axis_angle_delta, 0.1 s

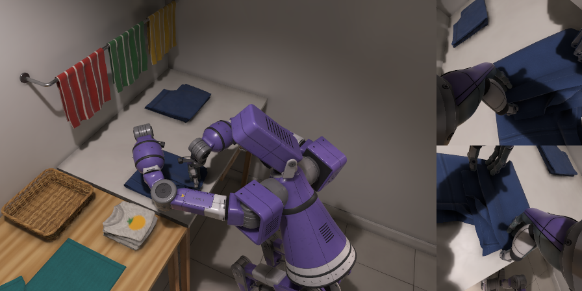R 432 173 867, -33 16 -93, 84 -41 -37, 48, tips 14 16 124, 21 78 125, 4 79 126, -13 79 122. L 618 257 873, -20 27 -94, -55 76 34, 43, tips 15 -18 125, 21 -76 126, 4 -76 126, -13 -77 122. Base. Camera -331 805 2032, 51 -51 -69, -67 -74 5

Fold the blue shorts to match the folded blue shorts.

right position: -0.3 0.7 0.0; rotation: 0.38 0.92 -0.10 2.7; gripper: 5.4; thumb: 0.1 -0.3 0.0; index: 0.0 0.3 0.0; middle: 0.0 0.3 0.0; ring: 0.0 0.3 0.0
left position: -0.4 0.9 0.0; rotation: 0.74 0.52 -0.43 2.1; gripper: 5.1; thumb: 0.0 0.3 0.0; index: 0.0 -0.3 0.0; middle: 0.0 -0.3 0.0; ring: 0.0 -0.3 0.0
base: 0.0 0.0 0.0
